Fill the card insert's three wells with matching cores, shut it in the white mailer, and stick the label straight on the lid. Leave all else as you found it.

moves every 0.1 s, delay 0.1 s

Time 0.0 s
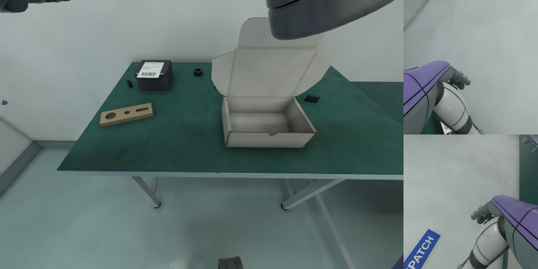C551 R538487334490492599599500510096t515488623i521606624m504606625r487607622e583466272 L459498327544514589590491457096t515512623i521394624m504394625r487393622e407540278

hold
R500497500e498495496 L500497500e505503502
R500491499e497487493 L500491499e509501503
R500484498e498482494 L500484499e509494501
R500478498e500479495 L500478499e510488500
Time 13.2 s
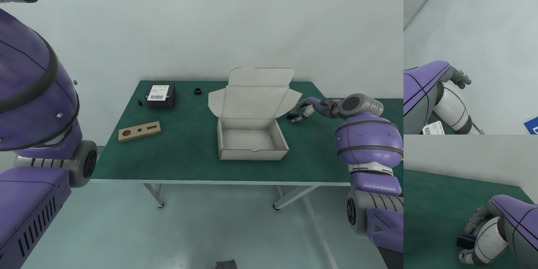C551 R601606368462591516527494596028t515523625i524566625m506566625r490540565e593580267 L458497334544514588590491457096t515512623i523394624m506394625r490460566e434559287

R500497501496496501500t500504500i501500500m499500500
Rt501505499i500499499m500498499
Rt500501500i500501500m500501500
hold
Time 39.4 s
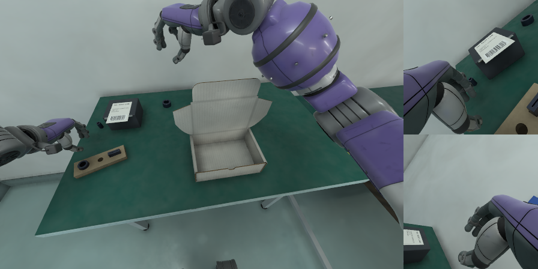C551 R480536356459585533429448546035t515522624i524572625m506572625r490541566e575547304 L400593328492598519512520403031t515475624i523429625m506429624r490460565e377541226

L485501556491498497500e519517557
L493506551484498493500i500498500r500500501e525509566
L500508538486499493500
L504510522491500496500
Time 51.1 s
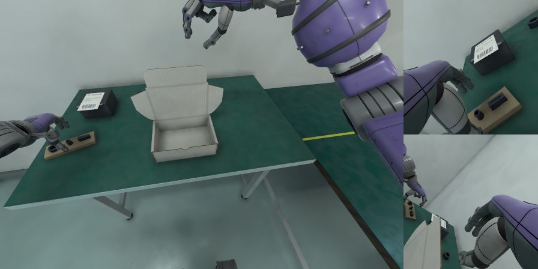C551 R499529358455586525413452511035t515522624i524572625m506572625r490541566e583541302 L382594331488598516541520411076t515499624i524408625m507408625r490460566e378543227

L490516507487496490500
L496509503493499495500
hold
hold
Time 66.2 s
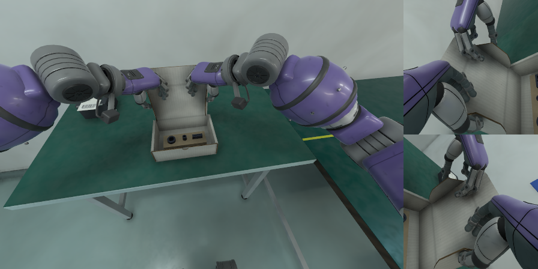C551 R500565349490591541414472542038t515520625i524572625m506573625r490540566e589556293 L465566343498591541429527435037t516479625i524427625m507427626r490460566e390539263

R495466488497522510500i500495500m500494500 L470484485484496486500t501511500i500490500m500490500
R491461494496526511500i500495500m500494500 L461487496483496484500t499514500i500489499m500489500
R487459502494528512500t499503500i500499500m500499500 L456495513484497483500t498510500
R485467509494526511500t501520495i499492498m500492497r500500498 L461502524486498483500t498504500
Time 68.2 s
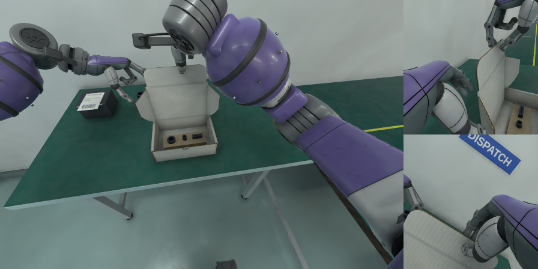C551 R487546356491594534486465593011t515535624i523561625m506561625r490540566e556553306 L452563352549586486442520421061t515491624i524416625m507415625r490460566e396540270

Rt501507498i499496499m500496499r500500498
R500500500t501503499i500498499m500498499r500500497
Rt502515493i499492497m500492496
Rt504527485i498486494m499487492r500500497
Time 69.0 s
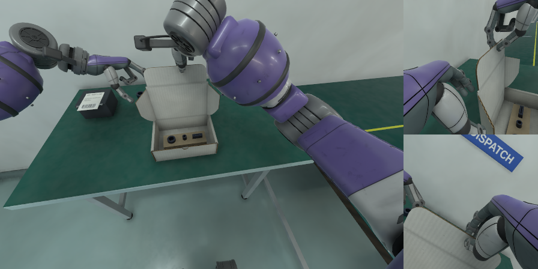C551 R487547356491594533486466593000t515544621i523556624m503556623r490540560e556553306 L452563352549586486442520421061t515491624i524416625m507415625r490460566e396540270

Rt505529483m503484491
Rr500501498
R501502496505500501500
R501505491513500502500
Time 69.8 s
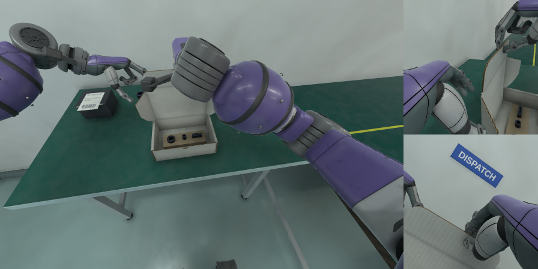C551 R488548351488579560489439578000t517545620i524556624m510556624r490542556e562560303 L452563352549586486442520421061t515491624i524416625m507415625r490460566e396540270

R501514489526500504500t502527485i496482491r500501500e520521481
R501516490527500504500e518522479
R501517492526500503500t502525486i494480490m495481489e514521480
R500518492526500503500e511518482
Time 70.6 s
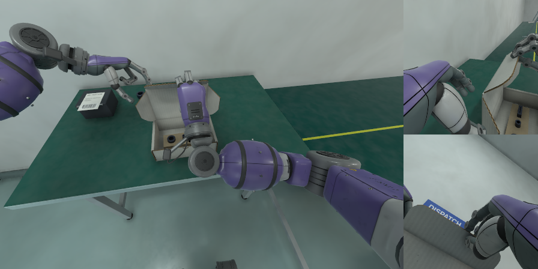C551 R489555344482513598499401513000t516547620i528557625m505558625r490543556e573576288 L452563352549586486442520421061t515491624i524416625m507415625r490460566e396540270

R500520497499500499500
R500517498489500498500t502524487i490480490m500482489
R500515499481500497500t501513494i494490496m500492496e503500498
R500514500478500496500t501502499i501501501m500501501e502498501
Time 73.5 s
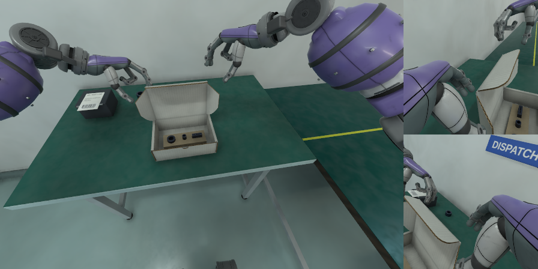C551 R513549356461592503441473576060t515509624i524584626m507584625r490541566e598542293 L452563352549586486442520421061t515491624i524416625m507415625r490460566e396540270

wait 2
R499510503496495501500
R497519507493489502500
R496525510491486504500
R495525510491486505500 L501501500
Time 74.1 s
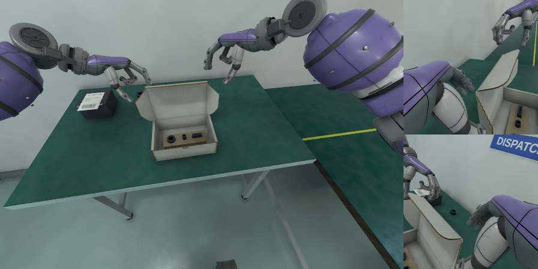C551 R512553357460592495435476572060t515509624i524584626m507584625r490541566e595543294 L452563352549586486442520421061t515491624i524416625m507415625r490460566e396540270

R494525508491486504500 L505507498500499500500
R493525505493487504500 L510513496e497503495
R491522498496492503500 L513514493501499500500
R489518491498496501500 L515510491502500499500
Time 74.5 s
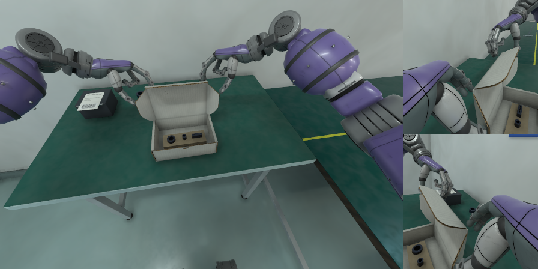C551 R510563360457587475423480560060t515509624i524584626m507584625r490541566e586548298 L454566351549586486443520420061t515491624i524416625m507415625r490460566e396541269

R488511486501498501500 L516507489503502499500
R487507483503498501500e508505493 L516505488504503499500t500499500
R490506482505496502500 L514506487505505500500
R491508482506493502500 L512508486505508500500
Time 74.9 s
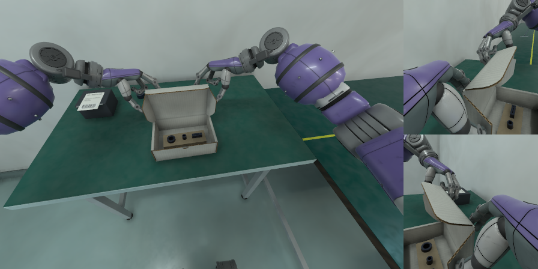C551 R505569355457586473421478556061t515509624i524584626m507584625r490541566e586552297 L461569346550586489441524422061t514492624i524415625m507415625r490460566e394543267

R494510482505492503500 L510511486505508499500t501498500
R496512483505492503500 L508512486505507499500
R499514483505493503500t501503501 L506514485505507498500
R501514484504494504500 L504515485505506498500t501497500i500502500
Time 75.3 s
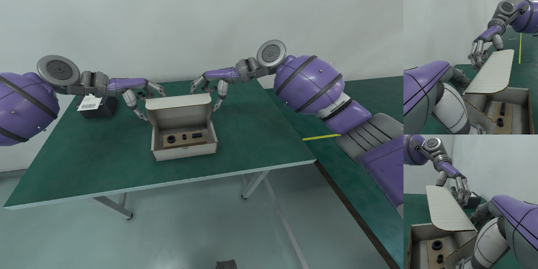C551 R502573347457587475416471545062t515508624i524584626m507584625r490541566e588556294 L465573341549587490434530431062t515492624i523414625m507415625r490460566e393547264

R503515487503495504500 L502516487504505498500t501496500
R503514489503496502500t501500500i499504500m500504500 L501515489503504498500
R503503490502502497500t501494500i499509500m500508501 L501511493502503499500i500503501
R504492488501508491500t501492499i499510499 L501508495502502499500t501496501
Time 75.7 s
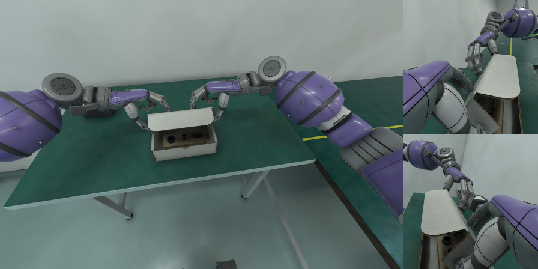C551 R503579341455586477414465537062t515508625i524586626m507585625r490541566e591561289 L466579335551586492430536438062t515492624i524414625m507415625r490460566e392552259

R506482486501513485500t502493499i500505499m500505500 L501506496i500504501
R505480484500516482500t501497500 L501506497500501500500i500505500
R499482484501519481500i501498500 L501506497500501500500t501494500i500502500m500502500
R491488486501521482500t499501500 L500505497501501500500t501492499i500503500m500504500r500500498
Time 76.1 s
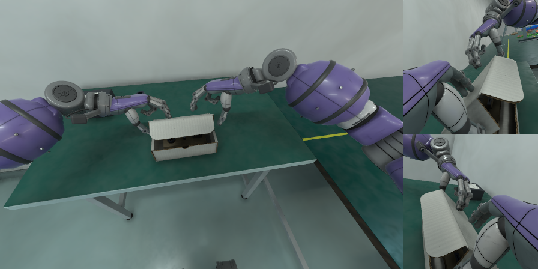C551 R505573336469594485416481551078t516500624i523594625m507592625r490541566e598552288 L466581334552585493430538440062t514491625i524414626m507415625r490460566e392554258

R484494490501519485500 L500504498i500502500r500500497
R481499494502516489500 Lt502494500i500504500
R480503496502513490500 Lt502496500i500503500r500499498
R478505496503513490500 Lr500499498
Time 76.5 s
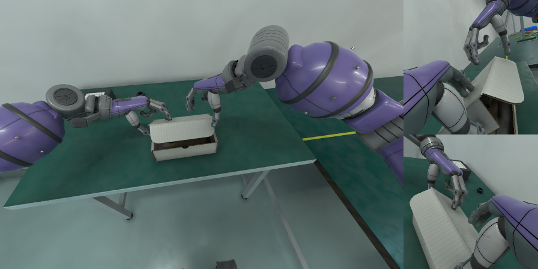C551 R501570332488599493431497572077t515501624i524592625m507593625r490541566e592547295 L466582333553585494429540441057t514488624i524414626m507418625r490460564e392555257

R479506497503512491500 Lr500499498
R482505497503510493500 Lt501497500m500501500r500500497
R490503498 Lt501499500i499502500m499500500r500500497
Lt501500500i499501500m500499500r500500499
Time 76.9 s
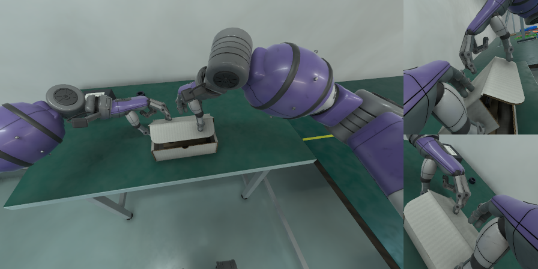C551 R493573330500600498444502583077t515501624i524592625m507593625r490541566e578547303 L466582333552585494429540441057t515488625i524414626m507418625r490459561e392555257

R500500501500500500500 Lt501501500
Li500501500m500499500r500500502
R500500500 Lt501501500i501500500m500499500r500500502
Lr500500502
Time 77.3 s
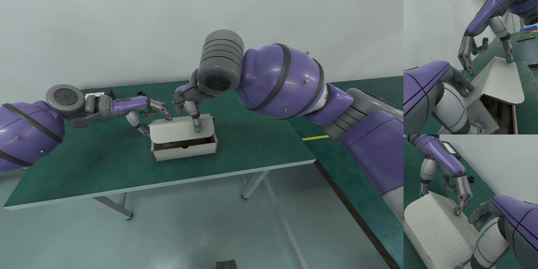C551 R491573330501600498445502584077t515501624i524592625m507593625r490541566e576547304 L466582333552585494429539441059t514490624i523413625m506417625r490459560e392555257

Lr500500502
Lt502498500i499502500
Lt502496500i499503500m500501500
R500503500498500499500t500506500i500493500m500495500 Lt502494500i499504500m500502500r500500498
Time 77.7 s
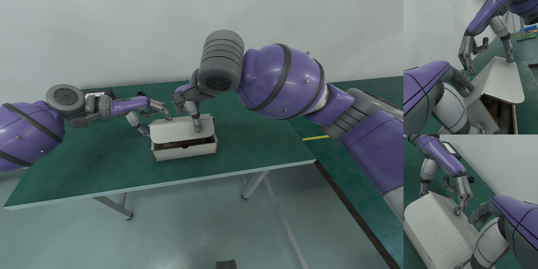C551 R492573330501600498445502584077t515501624i524592625m507593625r490541566e577547303 L466582333552585494429539441061t515491624i524413625m506416625r490459563e392554257

R501508500495500497500 Li500504500m500503500r500500497
R502511500498500498500t500506500m500495500 Li500503500
R502510499505500503500t500504500i499497500m500498500 Lt501497500m500501500
R503510498510500506500t500515499i499492500m500493499r500500499 Lt501498500i500502500
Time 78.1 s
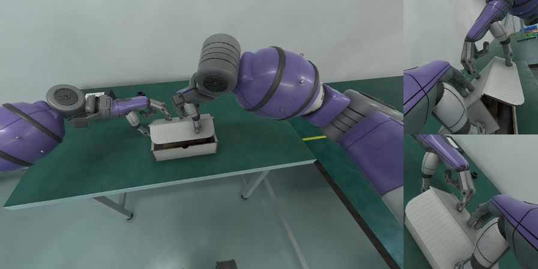C551 R492576330503600496445505584066t515506624i524586625m507588625r490541566e576548303 L466582333552585494429539441058t515489624i524414625m506418625r490459560e392555257

R504510498511500508500t500510500i499495500m500496499r500500497 Lt501499500i500501500r500500501
R504510499512500508500i500495500m500496500e520511486 Lm500499500r500500502
R503511499512500508500t500505500i500493500m500497500 Lt500499500r500500503
R503510499512500508500t500505500 L500499501t500501500i500501500m500498500r500501505
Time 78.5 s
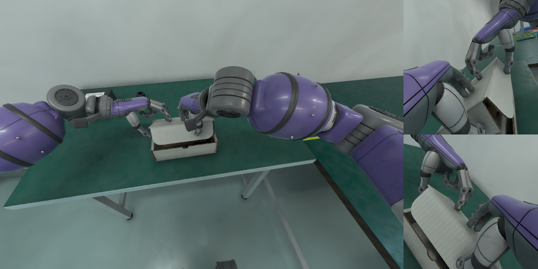C551 R493579330492599513446484583054t515514624i523582625m507583625r490541563e583553299 L466583333552585493429539441059t515491624i524415625m506418625r490459561e392555257

R503509499511500507500t500506500i500495500m500497500
R502507499508500505500t500506500i500496500m500497500 Lt501499500
Rt500506500i500496500
Rt500506500i500496500m500498500 Lt501497500
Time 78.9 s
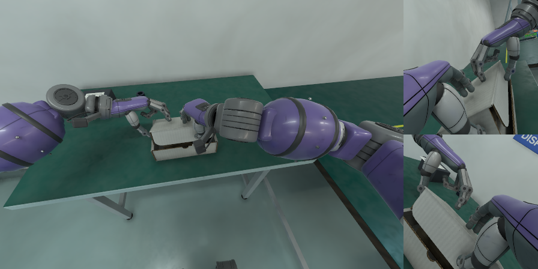C551 R493582330483595526448469580048t516516624i524578625m507579625r490541563e589558293 L466582333552585493429539441062t514493624i524416625m506416625r490460566e392555257

R500500500i500495500m500498500
Lt502496500
Rt500506499i499494499m500498500
Rt500507499m500498500 Lt502496500
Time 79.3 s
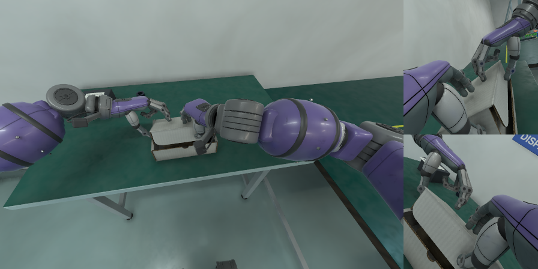C551 R493582330483595526448469580044t515517624i524577625m506576625r490541563e589558292 L466582333552585493429539441061t515492624i524416625m506416625r490460566e392554257

Lt502495500
hold
R500502501r500500499
R501504502
R501504502r500501498 Lt501495500
R501503502500500500500t500505499i500495500r500501497
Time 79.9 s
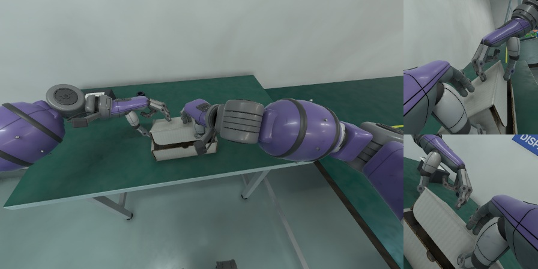C551 R494582330483595526448469579044t515517624i524577625m506575625r490541562e589558292 L466582333552585493429539441061t515492624i524416625m506416625r490460566e392554257

Rt500504499i500496500m500501500 Lt502494500
Rt500503500i500497500r500500499
R500503501r500500501 Lt501495500i500501500m500501500
R501506500503500502500t500507500i500495500m500499500 L496494499t500498500i500507500m500506500
R502511499506500504500t500508499 L489486498501499500500t500499500i500512500m500512500
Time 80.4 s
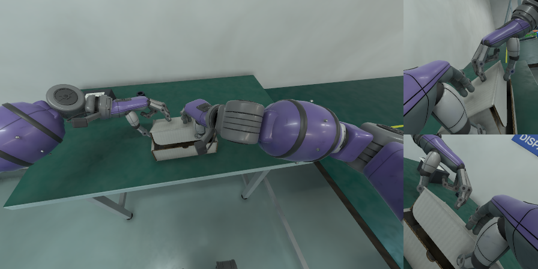C551 R494582330482595527448468579045t516516624i524576625m507576625r490542560e590558292 L466582333552585493429539441060t515491624i524416625m506416625r490460566e392554257

R503514498507500504500 L482481497505491501500i500512500m500512500
R503514497506500503500t499507499 L478480497509481501500i500512500m500512500
R502511498t499503500i499498500 L480484497509478501500t500491500i500501500m500501500
R502507499499500499500t500499500i500499500m500501500 L486491498507481501500t500499500i500499500m500499500
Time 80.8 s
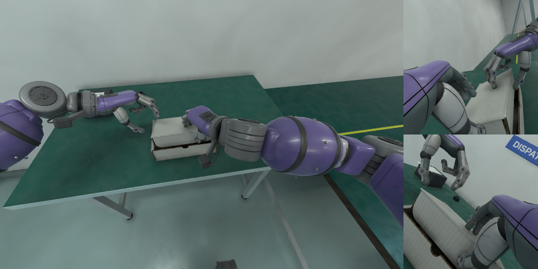C551 R494586329477591535450458576043t516518624i524576626m506575625r490542560e593563286 L459575332551586507437543435046t515490624i524429625m506429625r490460566e386550249

Rt500498500i500501500m500502500 L489496500505482501500t500495500i500503500m500503500e488481480
R501503500497500498500t499498500i500501500m500502500 L489497501504482501500t500492500i500505500e490481483
R501502500497500497500t498499500i500502500m500503500 L490496500504483500500t500487500e493490484
R501501500497500497500t498497500i500503500m500504500 L491498499503483500500t501491499i500504499m500504499e497504485
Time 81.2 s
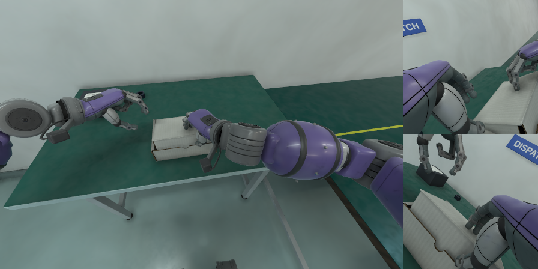C551 R494588328477592533450460576049t518514625i524578626m506577625r490542560e593563286 L453572333545585528456548424037t515484624i524432625m506432625r490460566e380542239

R501502499497500497500t498491500i500510500m500510501r500499502 L491499500502481501500t502477494i499512497m499511496r500499498e501516488
R501501499496500498500t499489499i499514499m500511500r500499504 L489499502502480502500t500498500i500499500m500499500r500500501e505523491
R501501499496500498500t499492500i499514499m500509500r500499504 L488499503502480502500t500495500i500501500m500501500r499500500e507525494
R501501498497500497500i499508499r500499503 L482502503504476503500t499508503i501493502m501493503r500500501
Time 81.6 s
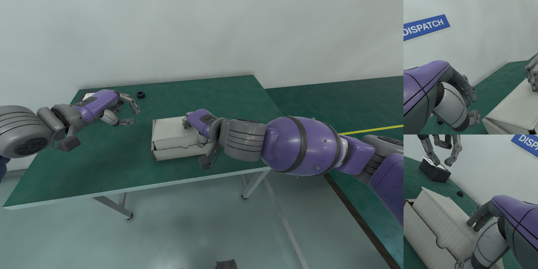C551 R495588327481594529448465578065t515507625i524588626m507586625r490541562e592562287 L449571333534584541477550417010t516465622i523441624m506440623r490459565e380547234

R501504496497500498500i500499500r500500502 L472506503508468506500m500497501
R502508495498500499500 L460510504511464508500
R503515494500500500500i500496501r500500501 L451515506513465509500t500501500i500499500
R502519493501500501500i500496501 L445521508513471510500e516529489
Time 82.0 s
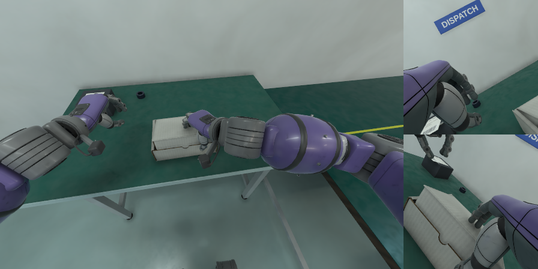C551 R496589326483595526448469579075t515503625i524594625m506592625r490540565e592562288 L436573335507580559509558419024t515473624i524434626m506434625r490460566e385561231

R502520494502500501500m500496501 L442525511511478510500e510518488
R502516496502500501500i500496500 L441525515510490508500e502505487
R501509498m500495501 L442523520510504506500e496496485
R501499499499498500500 L445522524508513505500e498498491
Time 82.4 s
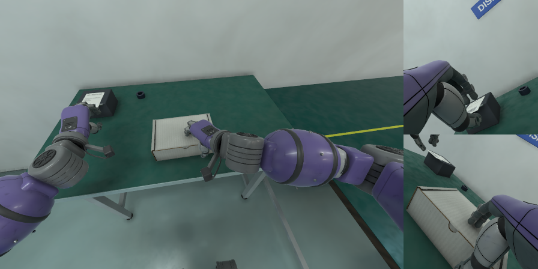C551 R496596324481594529448466578074t515503625i524590626m507593625r490540566e594565283 L411582340478568570524573436024t515472624i524434625m506434625r490459566e389568225

R501487500498495501500m500493500 L452519529506514504500e509512504
R501474503498491502500i500501500 L464517530504510502500e519524516
R501464508498487503500m500500499 L478512527502505501500e521524521
R501468516497482504500m500502500 L490507520e516517518
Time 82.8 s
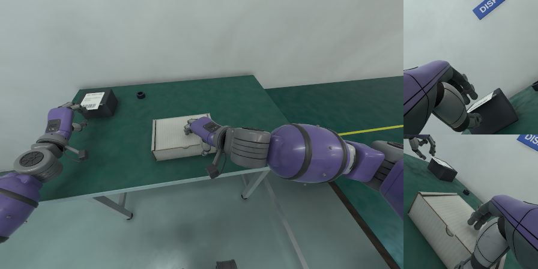C551 R497591324478594526443466575071t515503625i524589625m506588626r490540566e597561284 L391590352487560579510580441024t515472624i524434625m506434625r490459566e392572226

R501479528497478506500m500503500e514463507 L497502510501500500500e508508510
R501489535497478507500e507462510 Le502502503
R501493534497481507500
R501495530498485506500
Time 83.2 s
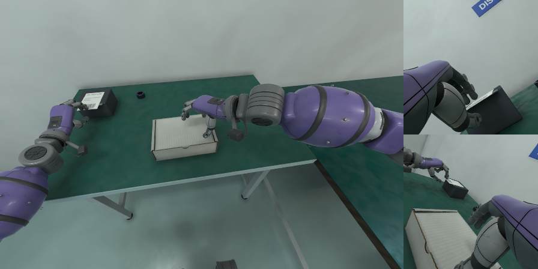C551 R496581333465593514426464557072t515503625i524590625m506590625r490540566e601545288 L388591357488559580509581442024t515472624i524434625m506434625r490459566e396577231

R501497527498487505500e490496510
R501498527498487504500e484513509
R500498526498485504500e478522510
R499497520499487504500e479518510
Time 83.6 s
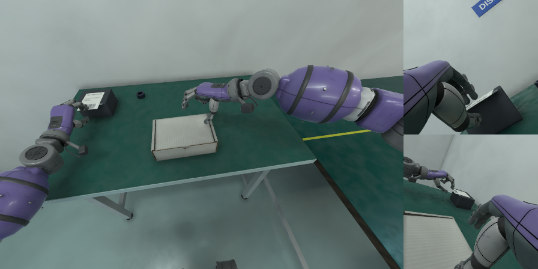C551 R497580346457590503419460542072t515503625i524590625m506590625r490540566e597543293 L389591357488559580509581442024t515472624i524434625m506434625r490459566e396577231

R499499509500493503500e489507506 L500501500
Re497501502
hold
hold
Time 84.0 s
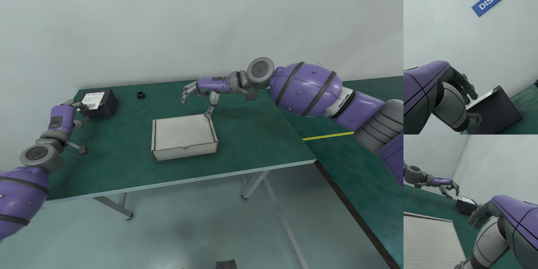C551 R496579351453588496416457532072t515503625i524590625m506590625r490540566e592547295 L389591357488559580509581442024t515472624i524434625m506434625r490459566e397577231

R500500500 L498501508t500495500i500505500m500505500
L497500516
L497500520t500498500i500501500m500501500
L498501517t500494499i499503499m500502499r500500499
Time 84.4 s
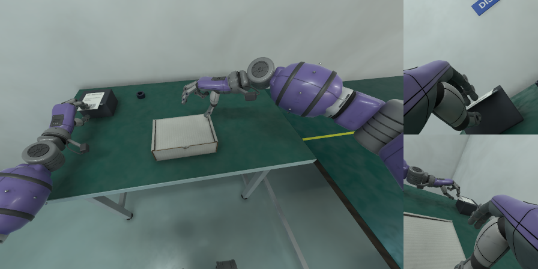C551 R496579351453588496416457533072t515503625i524590625m506590625r490540566e592547295 L388591361488559580509581442017t515469624i524437626m506437625r490459566e398578234

L498500511t499500500i500501500m500501500r500501500
Lt500496499i500504499m500503499r500500499
L500500500t501494498i500504499m500504499r500500497
Lt501500500i499500500m501500500r500500501
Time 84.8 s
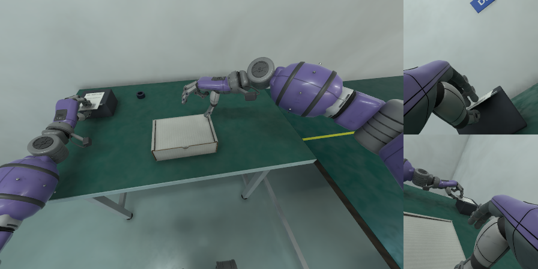C551 R496579351453588496416457533072t515503625i524590625m506590625r490540566e592547295 L387591366488559580509581442013t515467624i524439625m506439625r490460565e401579239

Lt500497500i499500500m500501500r499500500
Lt499501502i500502501m500502501r500500502
Lt499499501m500503501r500500501
Lt500498501m500504501
